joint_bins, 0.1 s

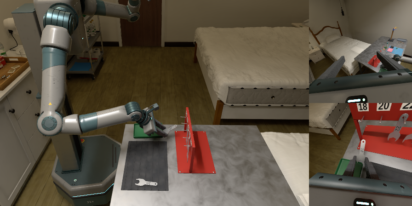R joints -15 39 6 110 -130 56 9, 512 -420 38, 60 25 -76, 3 -96 -28, 33. L joints 66 31 -27 133 -109 79 29, 554 33 610, 51 -78 -35, -83 -56 4, 128. Torso joints 850. Camera 332 -1286 833, 12 81 -57, 99 -15 0

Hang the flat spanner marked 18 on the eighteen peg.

127 109 132 128 106 108 123 2 128 128 128 128 128 128 128 255 128
